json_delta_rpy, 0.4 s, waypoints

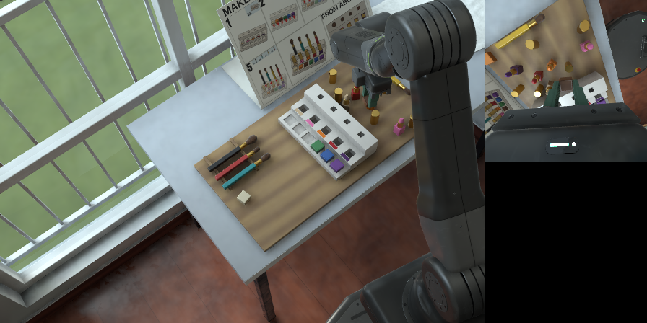R 560 -128 114, -4 -1 -100, -98 18 4, 25. Base. Camera -56 379 1251, 46 -12 -88, -42 -90 -10

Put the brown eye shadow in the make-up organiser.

{"arm": {"position": {"x": 13.7, "y": 125.2, "z": -3.0}, "rotation": {"roll": 1.6, "pitch": 4.8, "yaw": 17.3}, "grip": 0.00}, "base": {"forward": -0.2, "left": 0.1, "turn_left": 0.0}}
